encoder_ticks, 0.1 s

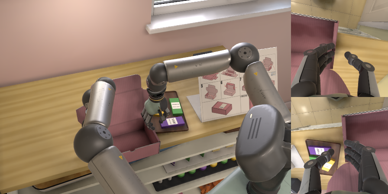R joints 123 18 -125 90 -72 29 86, 581 -152 970, 2 -8 -100, 35 93 -7, 27, tips 0 -23 145, 23 21 147, 0 21 146, -23 21 147. L joints 115 7 -124 64 -72 32 41, 660 104 957, 5 3 -100, 24 97 4, 26, tips 0 23 145, 23 -21 147, 0 -21 147, -23 -27 149. Torso joints 658. Base. Camera -63 493 1920, 55 -50 -67, -65 -76 3
3453,2257,629,3067,1234,2374,3031,27,0,-23,145,23,21,147,0,21,146,-23,21,147,3354,2122,632,2775,1227,2412,2519,26,0,23,145,23,-21,147,0,-21,147,-23,-27,149,658,0,0,2048

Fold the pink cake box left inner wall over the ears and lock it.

3452,2257,631,3073,1235,2369,3035,27,0,-23,145,23,21,147,0,21,146,-23,21,147,3357,2109,627,2763,1219,2419,2514,41,0,23,145,23,-22,146,0,-36,151,-23,-27,148,658,0,0,2048
